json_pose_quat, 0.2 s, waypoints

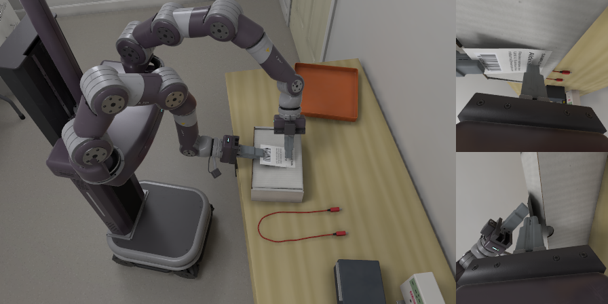R 475 19 93, 98 13 -17, -17 -2 -99, 0. L 567 32 100, 11 -54 -84, 99 14 4, 0. Base. Camera 566 -664 1115, -16 54 -83, 98 21 -5
{"right": {"position": [0.475, 0.019, 0.093], "rotation": [0.484, -0.574, 0.506, -0.425], "gripper": 0.000}, "left": {"position": [0.567, 0.032, 0.100], "rotation": [0.227, 0.634, 0.719, -0.173], "gripper": 0.000}, "base": [0.000, 0.000, 0.000]}

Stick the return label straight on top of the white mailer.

{"right": {"rotation": [0.484, -0.574, 0.506, -0.424]}, "left": {"position": [0.567, 0.031, 0.090], "rotation": [0.229, 0.633, 0.719, -0.172]}}
